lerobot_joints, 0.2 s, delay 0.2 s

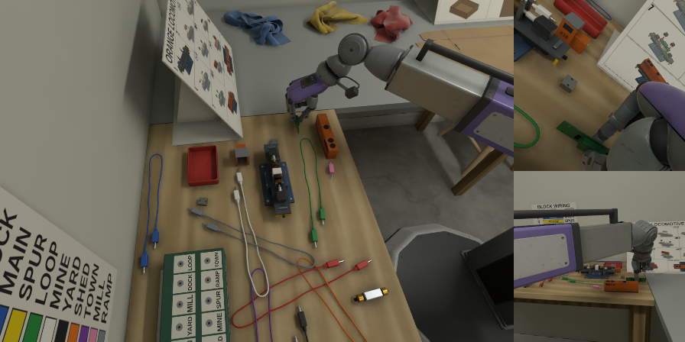R joints 44 93 141 25 -65 -44, 605 -429 27, 0 1 -100, 100 -9 0, 0, tips 15 40 121, 16 59 122, 7 32 70, -8 29 64, -17 31 56. Torso joints 495. Base. Camera 804 128 625, -8 -55 -83, -99 14 0
{"j1.pos": 44.5, "j2.pos": 93.1, "j3.pos": 141.4, "j4.pos": 24.9, "j5.pos": -65.2, "j6.pos": -44.0, "grip.pos": 0, "thumb_x.pos": 15.5, "thumb_y.pos": 40.2, "thumb_z.pos": 121.5, "index_x.pos": 16.4, "index_y.pos": 59.1, "index_z.pos": 121.7, "middle_x.pos": 6.8, "middle_y.pos": 32.4, "middle_z.pos": 70.5, "ring_x.pos": -7.9, "ring_y.pos": 28.9, "ring_z.pos": 64.1, "little_x.pos": -17.0, "little_y.pos": 31.1, "little_z.pos": 56.2, "t1.pos": 495.2, "forward.pos": 0.0, "left.pos": 0.0, "turn_left.pos": 0.0}

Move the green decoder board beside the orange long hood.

{"j1.pos": 44.4, "j2.pos": 92.6, "j3.pos": 140.6, "j4.pos": 24.9, "j5.pos": -64.5, "j6.pos": -44.2, "grip.pos": 0, "thumb_x.pos": 16.5, "thumb_y.pos": 52.4, "thumb_z.pos": 116.4, "index_x.pos": 17.9, "index_y.pos": 48.9, "index_z.pos": 119.0, "middle_x.pos": 6.8, "middle_y.pos": 32.3, "middle_z.pos": 70.1, "ring_x.pos": -8.2, "ring_y.pos": 29.2, "ring_z.pos": 62.9, "little_x.pos": -16.5, "little_y.pos": 31.1, "little_z.pos": 56.8, "t1.pos": 495.2, "forward.pos": 0.0, "left.pos": 0.0, "turn_left.pos": 0.0}
